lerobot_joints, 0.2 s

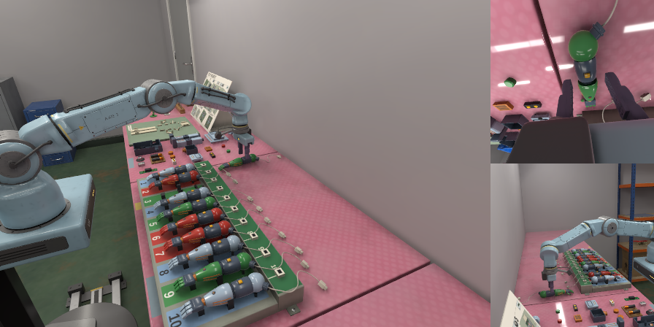R joints -16 73 -2 40 -20 80 -14, 747 194 22, 0 1 -100, 10 -99 0, 45. Torso joints 513. Base. Camera 360 -822 492, 33 84 -44, 92 -38 -3
{"j1.pos": -16.5, "j2.pos": 72.5, "j3.pos": -2.4, "j4.pos": 39.7, "j5.pos": -20.0, "j6.pos": 79.8, "j7.pos": -13.9, "grip.pos": 63, "t1.pos": 512.6, "forward.pos": 0.0, "left.pos": 0.0, "turn_left.pos": 0.0}

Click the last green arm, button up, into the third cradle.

{"j1.pos": -15.9, "j2.pos": 74.2, "j3.pos": -1.9, "j4.pos": 39.4, "j5.pos": -19.4, "j6.pos": 78.4, "j7.pos": -14.2, "grip.pos": 60, "t1.pos": 512.6, "forward.pos": 0.0, "left.pos": 0.0, "turn_left.pos": 0.0}
